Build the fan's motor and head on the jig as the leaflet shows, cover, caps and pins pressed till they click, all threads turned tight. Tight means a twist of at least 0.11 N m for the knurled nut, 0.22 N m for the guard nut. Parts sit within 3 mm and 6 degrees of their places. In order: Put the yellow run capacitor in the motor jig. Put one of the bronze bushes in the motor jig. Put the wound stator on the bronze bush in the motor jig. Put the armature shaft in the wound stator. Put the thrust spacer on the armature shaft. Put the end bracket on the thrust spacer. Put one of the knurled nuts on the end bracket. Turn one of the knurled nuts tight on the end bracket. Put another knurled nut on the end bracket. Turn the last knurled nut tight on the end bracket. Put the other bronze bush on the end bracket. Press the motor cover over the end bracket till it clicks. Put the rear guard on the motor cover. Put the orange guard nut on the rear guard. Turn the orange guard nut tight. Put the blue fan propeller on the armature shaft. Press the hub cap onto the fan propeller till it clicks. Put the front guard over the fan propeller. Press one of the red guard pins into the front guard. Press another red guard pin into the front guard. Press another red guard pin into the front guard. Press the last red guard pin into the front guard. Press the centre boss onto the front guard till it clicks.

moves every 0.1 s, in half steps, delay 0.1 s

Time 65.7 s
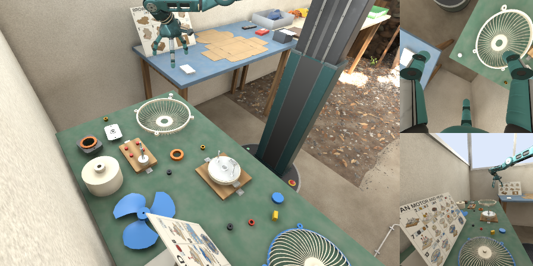C544 R475615489500600500424500435148t500416653i573542653m427542653e526544473

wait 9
R497502497500498500500
R490508482498490504500t500506500i495497500m505497500e500510490
R479514463496480508500t500512500i490494500m510494500e505528481
R472526432493464511500t500511500i490494500m510494500
R466534403492452512500t500509500i491495500m509495500
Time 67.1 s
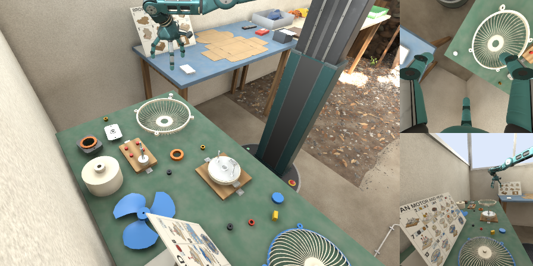C544 R471618482496600497434495425131t500426653i564537653m436537653e527549469

R471540381490442513500t500506500i491495500m509495500
R478540370490438513500t500505500i491495500m509495500
R491540370492436512500t500505500i491495500m509495500
R500534372493436511500t500507500i491495500m509495500
R513534375495438509500t500508500i491495500m510495500
